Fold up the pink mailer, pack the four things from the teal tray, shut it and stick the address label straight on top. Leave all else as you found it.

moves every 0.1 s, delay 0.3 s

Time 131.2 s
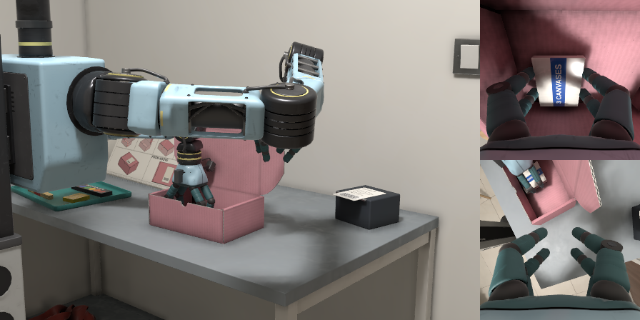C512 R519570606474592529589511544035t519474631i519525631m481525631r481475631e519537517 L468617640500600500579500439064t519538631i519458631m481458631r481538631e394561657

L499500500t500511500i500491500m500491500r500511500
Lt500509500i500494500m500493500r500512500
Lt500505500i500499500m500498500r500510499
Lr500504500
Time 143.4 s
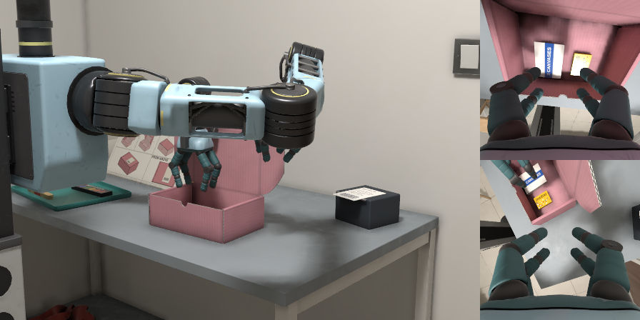C512 R519570607474592529589511544035t519474631i519525631m481525631r481475631e519537517 L470594637501600500586499449056t519536631i519464631m481464631r481536632e397552659

L434500548500482501500
L436502550499480502500
L439504553499477502500
L443507555500474501500
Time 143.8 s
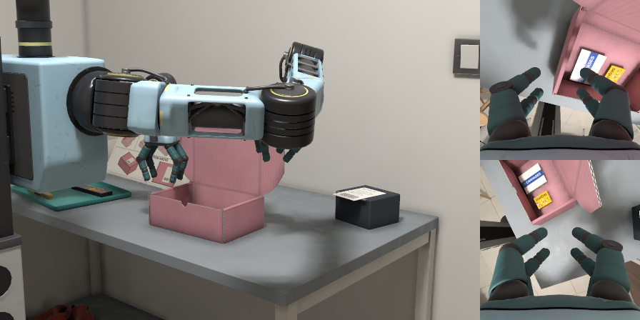C512 R519570606474592529589511544035t519474631i519525631m481525631r481475631e519537517 L448593652502600501594499466056t519536631i519464631m481464631r481536631e374550668

L446509558500470501500
L449510560500468501500
L451511562500467501500
L452512563501466501500
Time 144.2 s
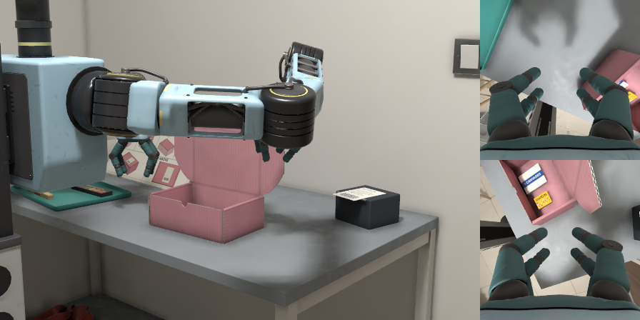C512 R519570607474592529589511544035t519474631i519525631m481525631r481475631e519537517 L428594669501600500600499490056t519536631i519464631m481464631r481536631e352548668

L452512563501466501500
L452512562501466500500
L453512560501466500500
L455512557501468500500
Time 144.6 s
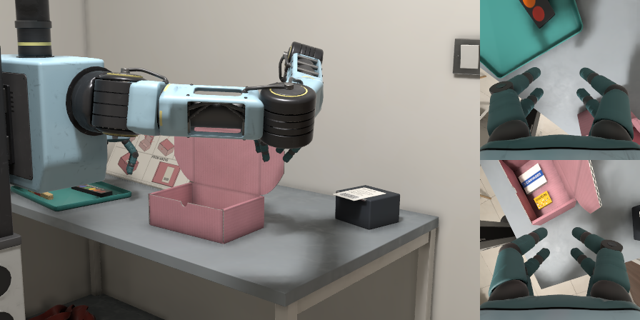C512 R519570607474592529589511544035t519474631i519525631m481525631r481475631e519537517 L412598689500600499596500527056t519536631i519464631m481464631r481536631e339545665

L463509548501473501500
L472507536501480501500
L484504521501488501500
hold
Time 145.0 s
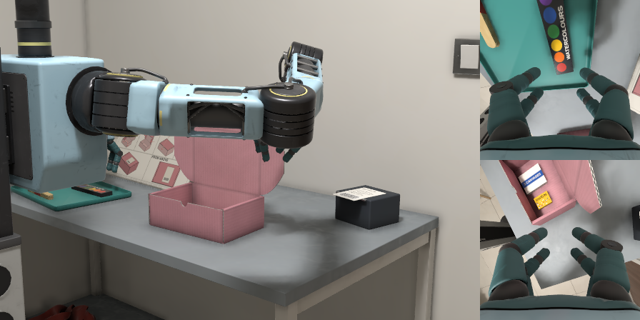C512 R518570607474592529589511544035t519474631i519525631m481525631r481475631e519537517 L397602709501600499579500562056t519536631i519464631m481464631r481536631e335544664

L498500502
hold
L500499499501500500500
hold
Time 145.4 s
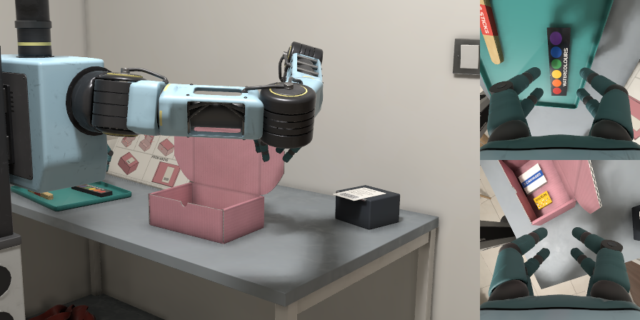C512 R518570607474592529589511544035t519474631i519525631m481525631r481475631e519537517 L389604719500600499566501575056t519536631i519464631m481464631r481536631e336545664

hold
L498512500
L497525500
L497531501500501500500
L497530500
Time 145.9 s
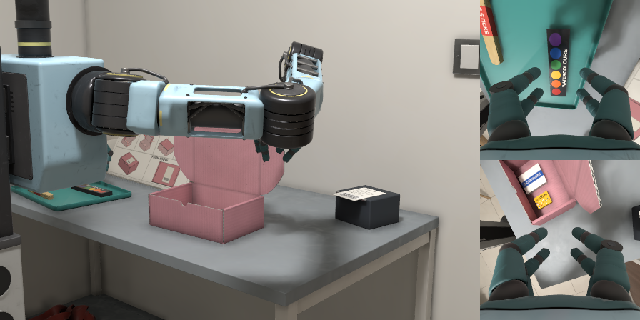C512 R518570607474592529589511544035t519474631i519525631m481525631r481475631e519537517 L389604719500600500566500575056t519536631i519464631m481464631r481536631e336545664

L498525500
L499521499
L499514499
hold
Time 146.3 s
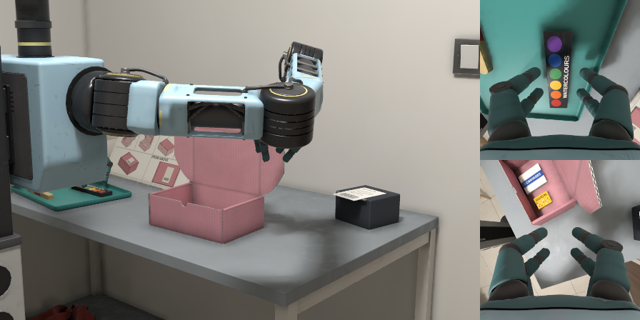C512 R518570607474592529589511544035t519474631i519525631m481525631r481475631e519537517 L389614720500600500567500575056t519536631i519464631m481464631r481536631e337547664

hold
Lt500495500i500505500m500505500r500495500
hold
hold
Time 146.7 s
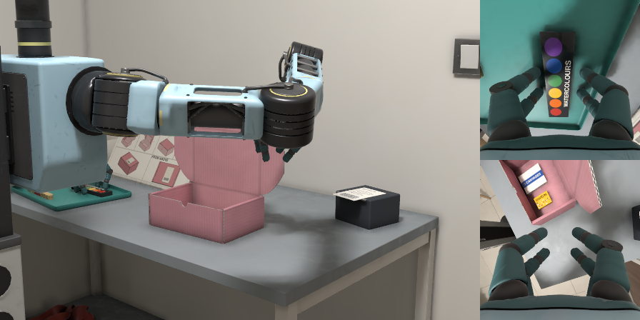C512 R519570607474592529589511544035t519474631i519525631m481525631r481475631e519537517 L388618720500600500567500574056t519536631i519464631m481465631r481536631e338549664

Lt500495500i500505500m500505500r500495500
Lt500495500i500505500m500505500r500495500
L500501499t500495500i500505500m500505500
Lt500495500i500505500m500505500r500496500
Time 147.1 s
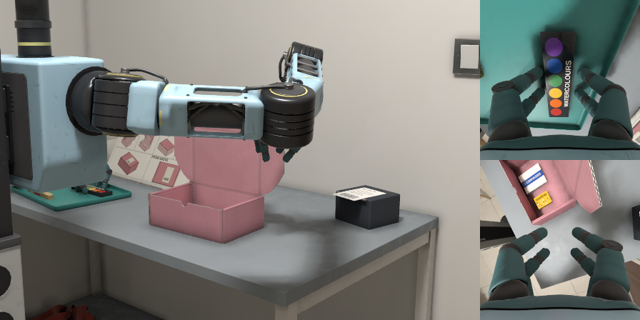C512 R519570607474592529589511544035t519474631i519525631m481525631r481475631e519537517 L388618719500600500567500574048t519532631i519468631m481467631r481532631e338549664

Lt500495500i500505500m500505500r500496500
Lt500495500i500505500m500505500r500496500
Lt500499500i500501500m500501500r500501500
Lt500496499i500507499m500506499r500494499
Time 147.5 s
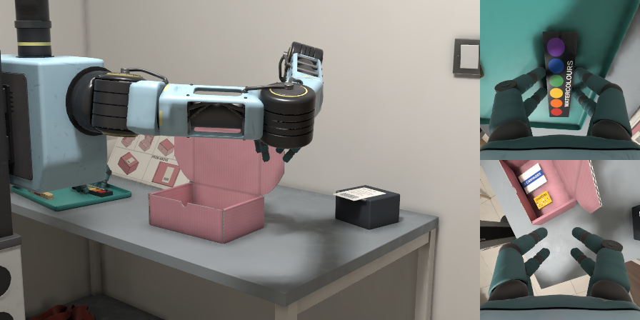C512 R519570607474592529589511544035t519474631i519525631m481525631r481475631e519537517 L388618719500600500567500574039t519527631i519472631m481471631r481527631e338549664

Lt500492498i500513497m500513497r500488497
Lt500489497i500518495m500518495r500483495
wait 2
L501482498
L504465493
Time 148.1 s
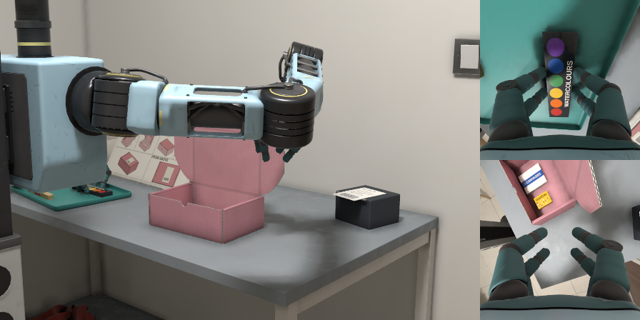C512 R519570607474592529589511544035t519474631i519525631m481525631r481475631e519537517 L388618719500600500567500574035t519525631i519474631m481474631r481525631e338549664

L515457478
L527462459500498500500
L537471444
L543477436500497500500
L546480433
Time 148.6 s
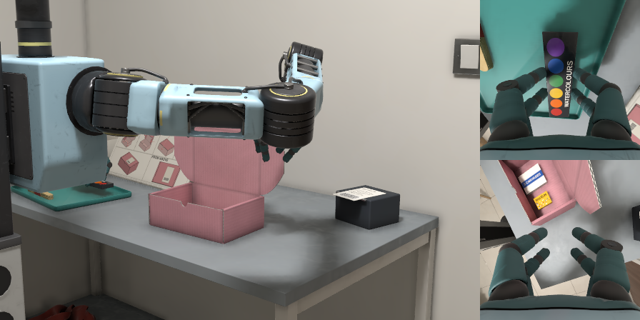C512 R518570607474592529589511544035t519474631i519525631m481525631r481475631e519537517 L390610717500600500567500574035t519525631i519474631m481474631r481525631e336547663

L547481431499498500500
L547482431499498500500
L548483431499497500500
L550484433e542508511
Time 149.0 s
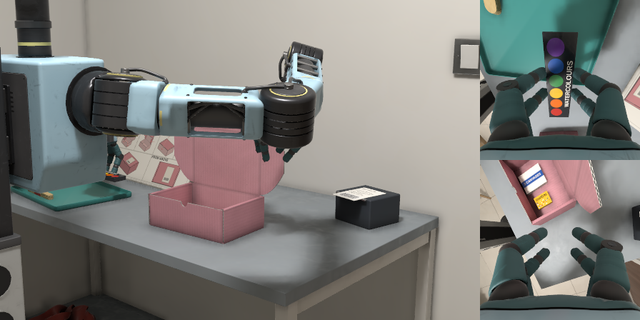C512 R519570607474592529589511544035t519474631i519525631m481525631r481475631e519537517 L403602699500600501565499576035t519525631i519474631m481474631r481525631e335545663

L553486436499498499500
L557489441
L561491445499499499500
L565494448499499500500
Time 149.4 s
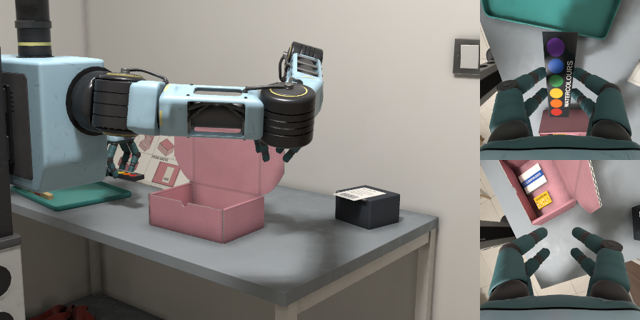C512 R519570607474592529589511544035t519474631i519525631m481525631r481475631e519537517 L419596677499600501562500578035t519525631i519474631m481474631r481525631e344548666

L568496450
L570497452e577497487
L569498453e575490481
L567501455
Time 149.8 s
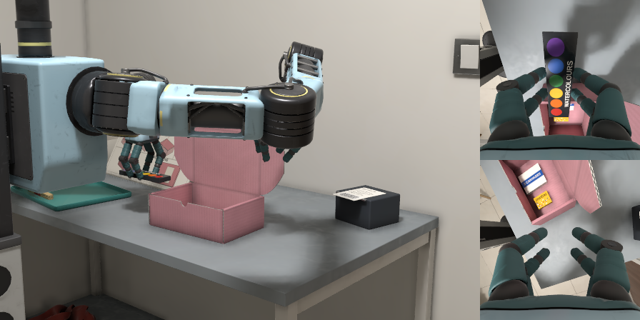C512 R519570607474592529589511544035t519474631i519525631m481525631r481475631e519537517 L439593658500600500561500579035t519525631i519474631m481474631r481525631e365552668

L562507459
L548524469500499498500
L532542481
L517550492
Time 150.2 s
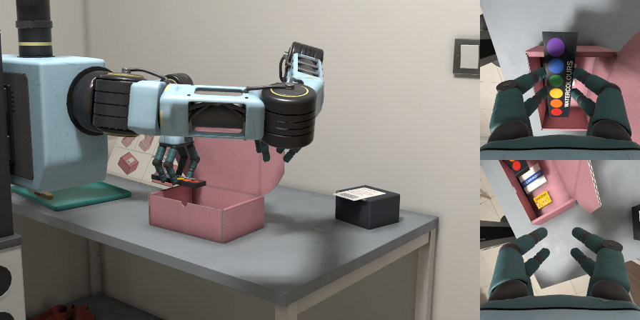C512 R519570607474592529589511544035t519474631i519525631m481525631r481475631e519537517 L463593643498600500561501579035t519525631i519474631m481474631r481525631e390550663

L507549498
L501540501
L499530501t500493498i500513497m500512497r500488497
L499518500t500498499i500504499m500504499r500496499
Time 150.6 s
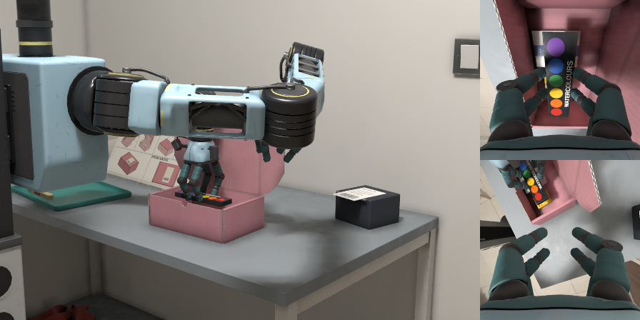C512 R519570606474592529589511544035t519474631i519525631m481525631r481475631e519537517 L476604635499600500560501580035t519525631i519474631m481474631r481525631e403553655

Lt500501500i500499500m500499500r500501500
Lt500503500i500497500m500497500r500503500
Lt500505500i500495500m500495500r500505500
Lt500508500i500492500m500493500r500508500
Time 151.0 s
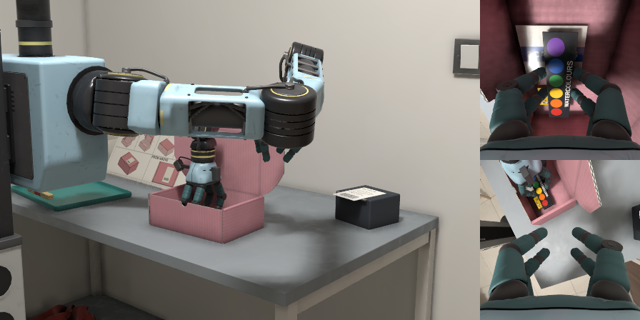C512 R519570606474592529589511544035t519474631i519525631m481525631r481475631e519537517 L477614635500600500560500580035t519525631i519474631m481474631r481525631e403557653

Lt500508500i500491500m500495500r500506500
Lt500506500i500492500
Lt500501500i500493500
Lt500499500
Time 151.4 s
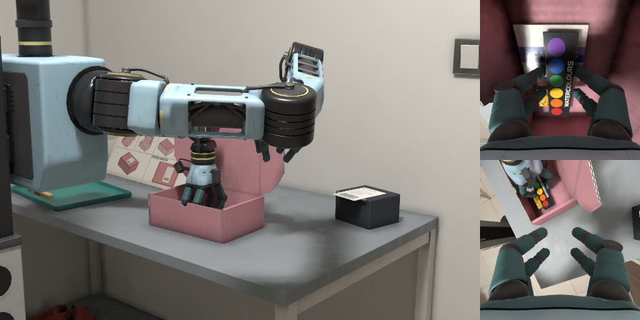C512 R519570606474592529589511544035t519474631i519525631m481525631r481475631e519537517 L477616635500600500560500580044t519531631i519471631m481469631r481530631e403558653

Li500496501
Lt500499500
Li500498501
Li500499501
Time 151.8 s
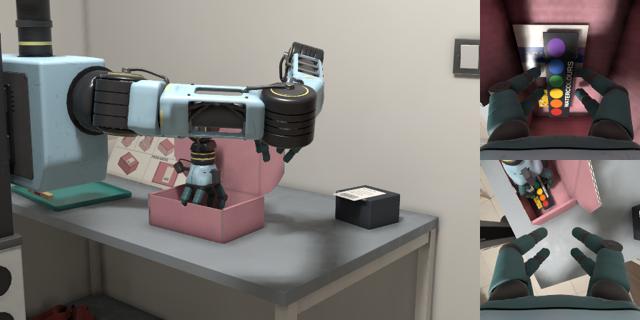C512 R519570606474592529589511544035t519474631i519525631m481525631r481475631e519537517 L477616635500600500560500580055t519535631i519464630m481466631r481533631e402558653

hold
L498490500i500500501
L498471499i500501500
L495452501t500495500i500511499m500505500r500495500
L490440503i500512499
L477446512500501500500t500495500i500506499m500505500
L458463524500502500500t500495500i500505500m500505500r500495500
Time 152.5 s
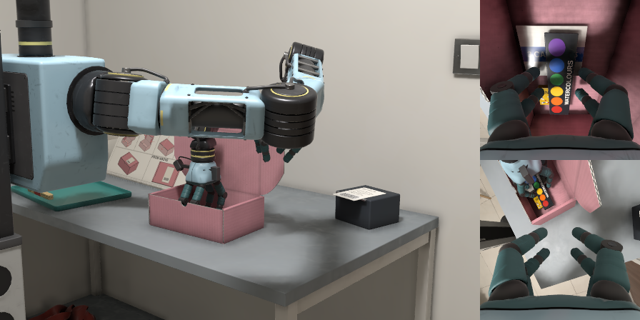C512 R519570606474592529589511544035t519474631i519525631m481525631r481475631e519537517 L477613635500600500560500580055t519534631i519463632m481466631r481533631e402556654

L442481536t500495500m500505500
L432492542500502501500t500499500m500502500r500498500
L429496545500502501500t500495499i500508498m500508498r500492498
L428497545500503501500t500498500i500503500m500503500r500497500
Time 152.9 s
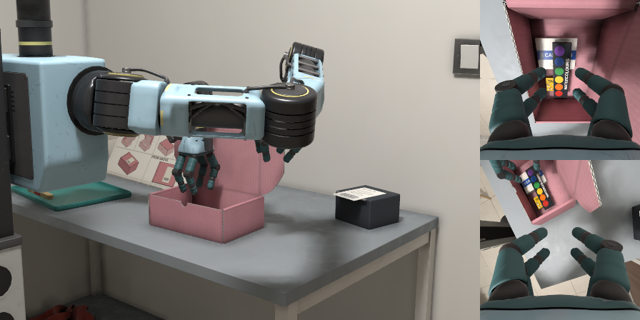C512 R519570606474592529589511544035t519474631i519525631m481525631r481475631e519537517 L473597637501600500561499579041t519529631i519472631m481471631r481529631e397550659

L428499545500503501500t500494499i500508498m500509498r500492498
L427501544500503501500t500501501i500497501m500498501r500502501
L427503544500503501500
L427505544500503501500
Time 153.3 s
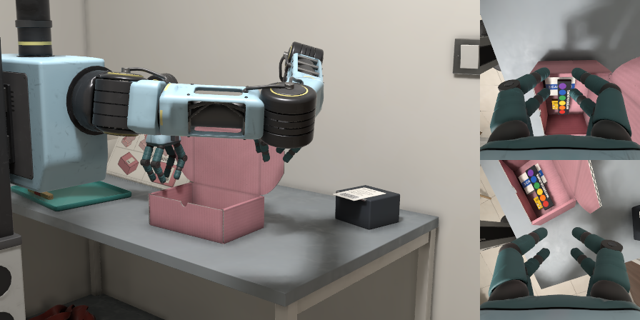C512 R519570607474592529589511544035t519474631i519525631m481525631r481475631e519537517 L449593652501600500563499578029t519524630i519478630m481477630r481523630e374549668

L427507544500503502500
L427508544500503501500
L428509543500503501500
L428509543500504501500
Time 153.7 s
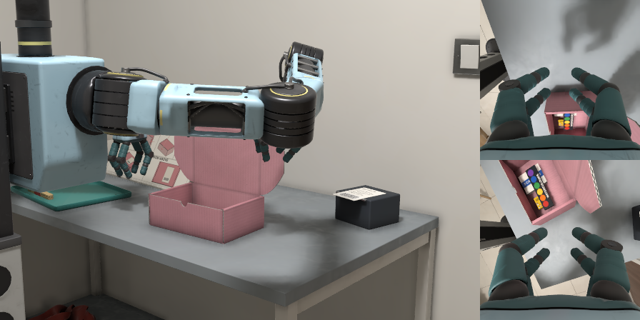C512 R519570607474592529589511544035t519474631i519525631m481525631r481475631e519537517 L425594667501600500566499575032t519524631i519477631m481476631r481524631e348546668

L428509542501504501500
L428509543501503501500
L429509542501503501500
L429510543501503501500
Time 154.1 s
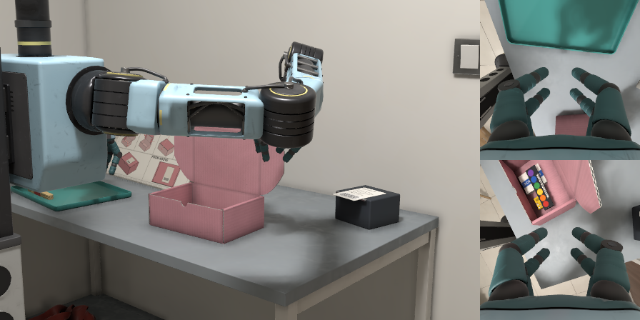C512 R518570607474592529589511544035t519474631i519525631m481525631r481475631e519537517 L402597681501600499568500573033t519525631i519476631m481476631r481524631e328540660

L430509542501503500500
L433509540501503500500
L441507534501503501500
L454506527
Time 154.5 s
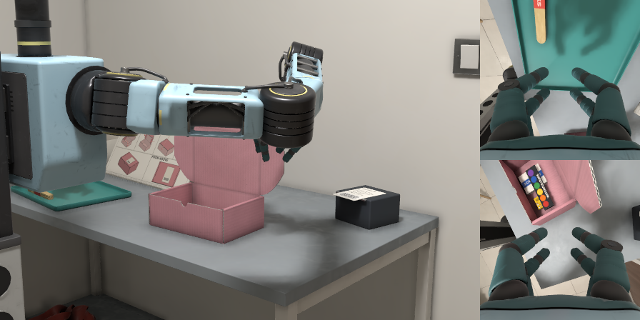C512 R518570607474592529589511544035t519474631i519525631m481525631r481475631e519537517 L378601696500600499571500570033t519525631i519476631m481476631r481524631e316534652

L469504517501502501500
L484502509
hold
hold
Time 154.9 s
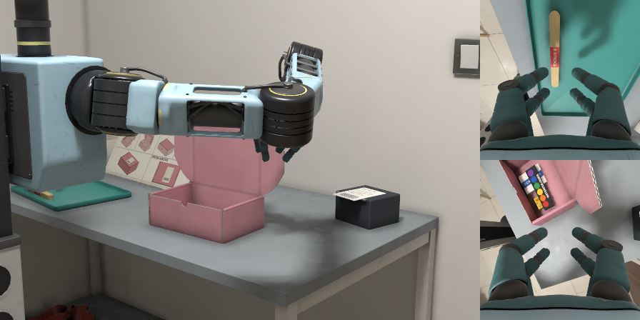C512 R518570607474592529589511544035t519474631i519525631m481525631r481475631e519537517 L358604708500600500573500568033t519525631i519476631m481476631r481524631e313531648

L500499499500500500500
hold
hold
L499512499
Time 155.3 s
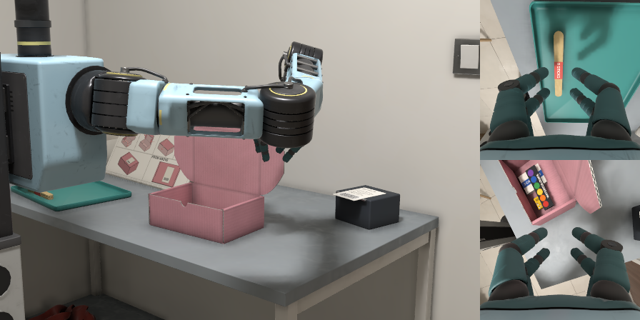C512 R518570607474592529589511544035t519474631i519525631m481525631r481475631e519537517 L354604710500600500574500567033t519525631i519476631m481476631r481524631e313531648

L499524498
L499530498
L499529498
L499524499
L499521498
L499513499
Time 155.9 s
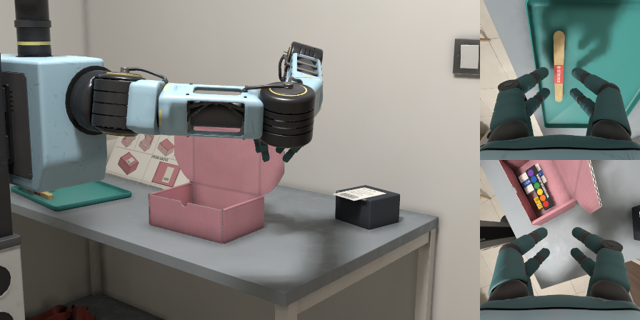C512 R518570607474592529589511544035t519474631i519525631m481525631r481475631e519537517 L354610710500600500574500567033t519525631i519476631m481476631r481524631e314532649

hold
L500502499
Lt500495500i500505500m500505500r500495500
hold
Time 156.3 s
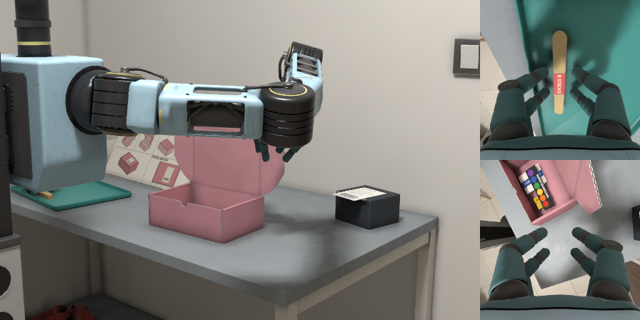C512 R518570607474592529589511544035t519474631i519525631m481525631r481475631e519537517 L353618710500600500574500567033t519525631i519476631m481476631r481524631e315534650

Lt500495500i500505500m500505500
L500500499t500495500i500505500m500505500r500495500
Lt500495500i500505500m500505500r500495500
Lt500495500i500505500m500505500
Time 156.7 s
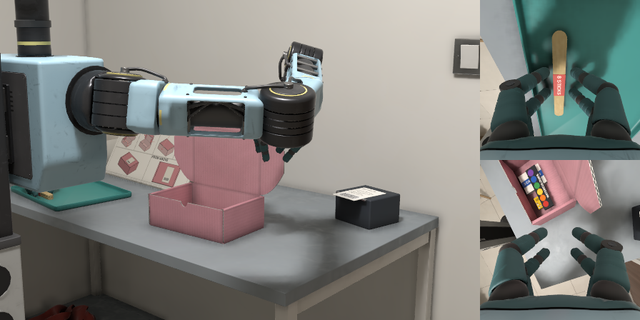C512 R518570607474592529589511544035t519474631i519525631m481525631r481475631e519537517 L353618710500600500574500567027t519521631i519478631m481478631r481522631e315534651

Lt500495500i500505500m500505500r500495500
Lt500495500i500505500m500505500r500495500
Lt500498499i500503499m500503499r500498499
Lt500494497i500509496m500509496r500492496
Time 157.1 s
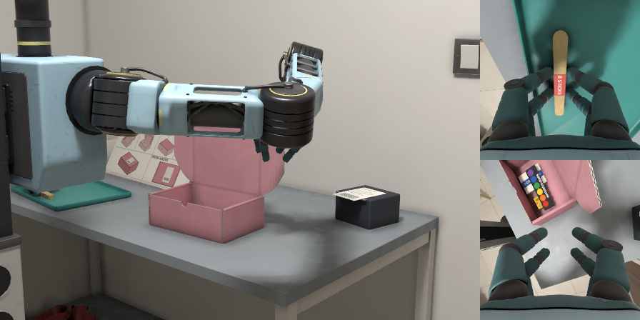C512 R519570607474592529589511544035t519474631i519525631m481525631r481475631e519537517 L354618710500600500574500567016t519516631i519484631m481483631r481516631e315534651

Lt500490495i500515493m500515493r500486494
Lt500489495i500517492m500516493r500484493
Lt500490496
Li500516494
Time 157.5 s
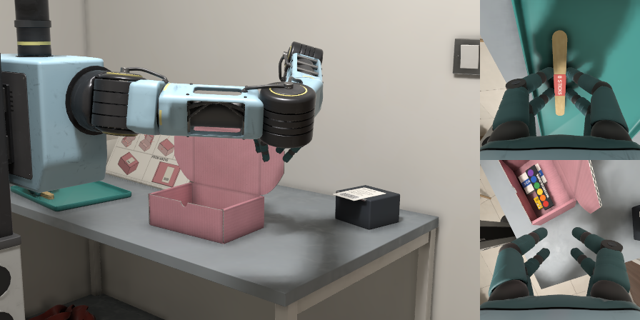C512 R518570607474592529589511544035t519474631i519525631m481525631r481475631e519537517 L353618710500600500574500567013t519514631i519485631m481485631r481515631e315534651

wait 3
L501482498
L505466496
L520460487500499500500
L537465476500498500500
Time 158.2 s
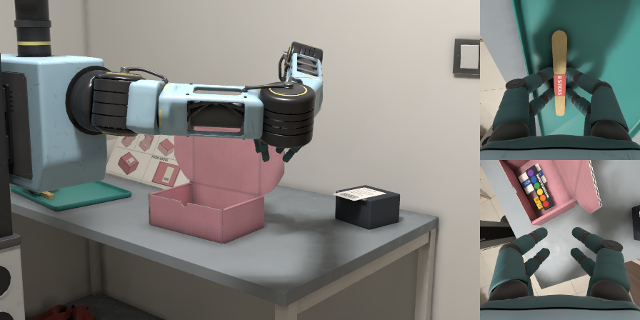C512 R518570607474592529589511544035t519474631i519525631m481525631r481475631e519537517 L354618710500600500574500567012t519514630i519485631m481486631r481514630e315534651

L552475466500497500500
L561481461500496500500
L565485459500496500500
L567486458499496500500
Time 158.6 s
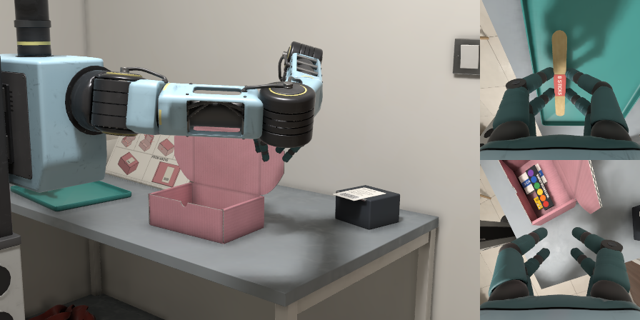C512 R518570607474592529589511544035t519474631i519525631m481525631r481475631e519537517 L359608707500600500573500568012t519514630i519485631m481486631r481514630e313531649

L567487457499496499500
L567487457499496499500e532519525
L566487457500496499500
L566486458500496500500
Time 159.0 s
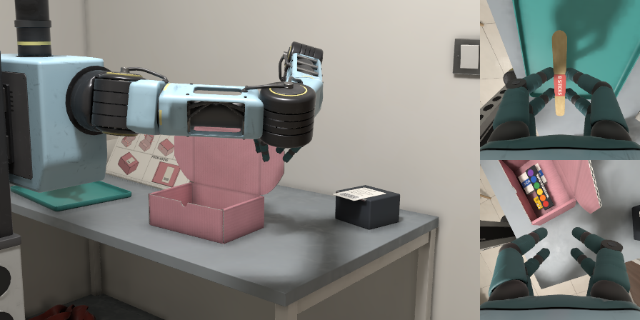C512 R518570607474592529589511544035t519474631i519525631m481525631r481475631e519537517 L380602694499600501570500571012t519514630i519485631m481486631r481514630e317534652

L566486458500496500500
L567487457500496500500
L566489457500496499500
L566490457500497499500
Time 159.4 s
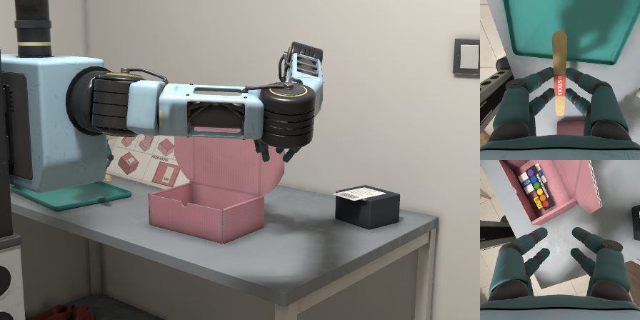C512 R518570607474592529589511544035t519474631i519525631m481525631r481475631e519537517 L402598681500600500567500574012t519514630i519485631m481486631r481514630e328541660

L566492456499497499500
L566494456
L566496455e573506498
L565497455500499499500
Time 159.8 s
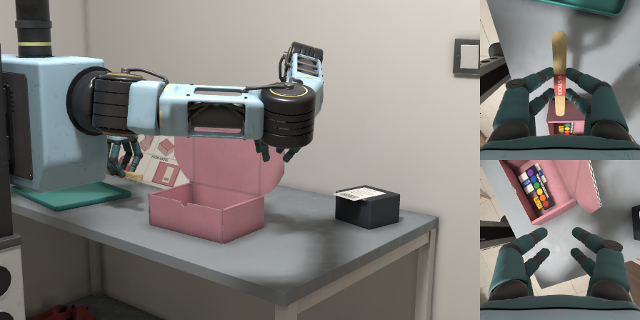C512 R519570607474592529589511544035t519474631i519525631m481525631r481475631e519537517 L424594667499600501563500577012t519514630i519485631m481486631r481514630e348547668

L565498455
L565498456500499499500
L563501457500499499500
L559505460i500517493r500485494
